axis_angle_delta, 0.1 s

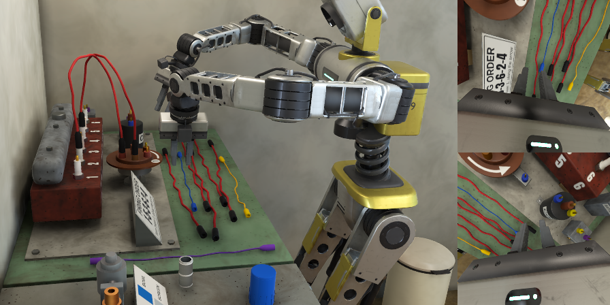R 530 -272 162, 39 11 -92, 80 -53 28, 23. L 495 75 135, 3 -21 -98, -100 -5 -2, 23. Base. Camera 571 1270 608, -15 -92 -35, -99 14 4

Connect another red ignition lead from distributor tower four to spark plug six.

right position: -3.2 -2.1 -1.3; rotation: -0.77 0.44 0.47 9.6
left position: -2.4 1.1 -0.8; rotation: 1.00 0.06 -0.06 8.6
base: 0.0 0.0 0.0
